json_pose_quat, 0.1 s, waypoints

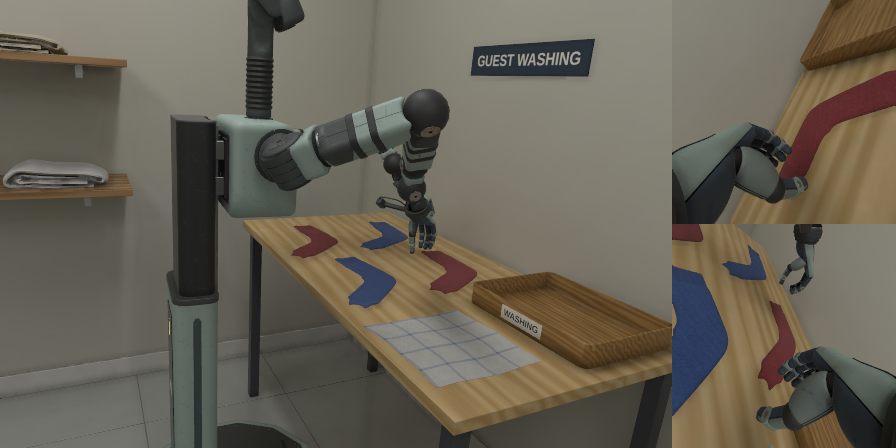R 470 -120 148, 0 1 -100, 85 53 0, 47, tips 12 9 104, 18 69 106, 3 69 105, -10 70 102. L 633 138 150, 0 0 -100, -94 34 0, 33, tips 12 -17 105, 18 -62 105, 3 -62 106, -10 -62 102. Base. Camera -252 -1246 548, 38 89 -26, 92 -38 6
{"right": {"position": [0.470, -0.120, 0.148], "rotation": [0.002, -0.483, -0.876, -0.003], "gripper": 0.047, "thumb": [0.012, 0.009, 0.104], "index": [0.018, 0.069, 0.106], "middle": [0.003, 0.069, 0.105], "ring": [-0.010, 0.070, 0.102]}, "left": {"position": [0.633, 0.138, 0.150], "rotation": [0.000, -0.575, 0.818, 0.000], "gripper": 0.033, "thumb": [0.012, -0.017, 0.105], "index": [0.018, -0.062, 0.105], "middle": [0.003, -0.062, 0.106], "ring": [-0.010, -0.062, 0.102]}, "base": [0.000, 0.000, 0.000]}

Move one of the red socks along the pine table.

{"right": {"position": [0.469, -0.121, 0.148], "rotation": [0.003, -0.485, -0.874, -0.004], "index": [0.018, 0.070, 0.106]}, "left": {"position": [0.632, 0.138, 0.151], "rotation": [-0.001, -0.577, 0.817, 0.004], "gripper": 0.032, "thumb": [0.013, -0.017, 0.104], "middle": [0.003, -0.061, 0.105]}, "base": [0.036, 0.008, 0.022]}
